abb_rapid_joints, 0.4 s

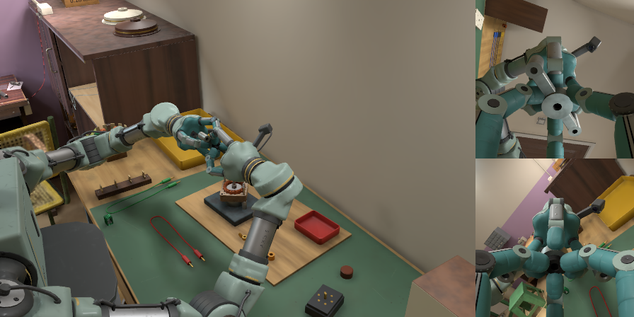R joints 60 4 -24 82 -103 90 -82, 520 112 290, -18 98 -4, 23 0 -97, 12, tips 0 -15 132, 13 8 132, -11 7 131. L joints 53 50 -36 105 -55 50 -21, 518 121 289, 21 -97 9, 71 22 67, 24, tips 0 22 146, 16 -9 145, -18 -10 145. Torso joints 257. Base. Camera 201 -777 804, 34 79 -51, 91 -41 -4
T_ROB_R: MoveAbsJ [60.3,3.6,-24.0,82.3,-102.6,90.0,-82.1], vmax, fine, tool0;
T_ROB_R: g_MoveTo 12.4;
T_ROB_R: Set_thumb [0.0,-14.9,131.7];
T_ROB_R: Set_index [13.0,7.6,131.7];
T_ROB_R: Set_middle [-10.9,6.6,131.5];
T_ROB_L: MoveAbsJ [52.8,50.4,-36.3,105.1,-54.9,49.7,-20.8], vmax, fine, tool0;
T_ROB_L: g_MoveTo 24.4;
T_ROB_L: Set_thumb [0.0,22.3,145.9];
T_ROB_L: Set_index [15.9,-9.0,145.2];
T_ROB_L: Set_middle [-17.5,-9.6,144.8];
Set_torso [257.1];
Set_base [0.0,0.0,0.0];

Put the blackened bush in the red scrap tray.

T_ROB_R: MoveAbsJ [60.4,4.5,-23.8,82.3,-101.9,90.8,-82.6], vmax, fine, tool0;
T_ROB_R: g_MoveTo 13.5;
T_ROB_R: Set_thumb [0.0,7.7,111.8];
T_ROB_R: Set_index [-15.5,-8.8,99.5];
T_ROB_R: Set_middle [16.1,-9.7,101.2];
T_ROB_L: MoveAbsJ [53.0,50.2,-36.5,105.2,-55.0,49.6,-20.7], vmax, fine, tool0;
T_ROB_L: g_MoveTo 9.7;
T_ROB_L: Set_thumb [0.0,-6.9,129.7];
T_ROB_L: Set_index [-12.1,11.0,124.2];
T_ROB_L: Set_middle [10.5,11.4,122.7];
